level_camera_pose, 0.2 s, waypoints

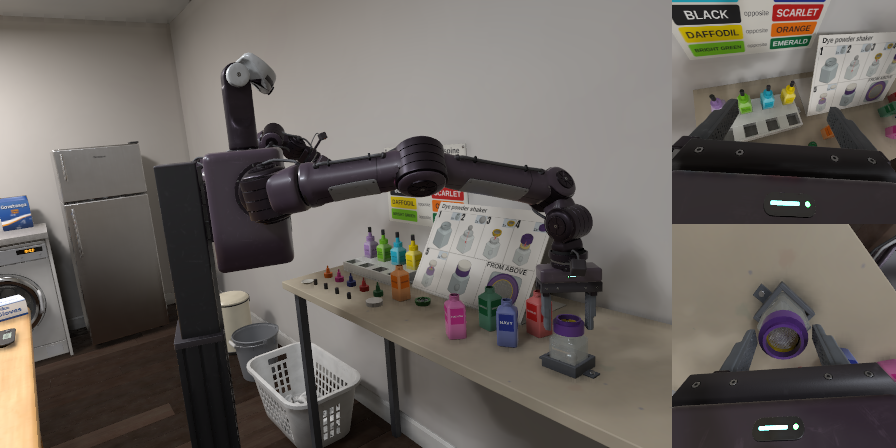R 435 414 880, 0 100 0, -98 0 18, 68. L 20 145 1564, 79 61 12, 22 -9 -97, 110. Base. Camera 509, -2 18 98, 100 9 0
R609603470500600500402500518068 L505536641579561512522491403110 B500500500

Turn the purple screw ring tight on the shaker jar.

R609603470500600500404500470068
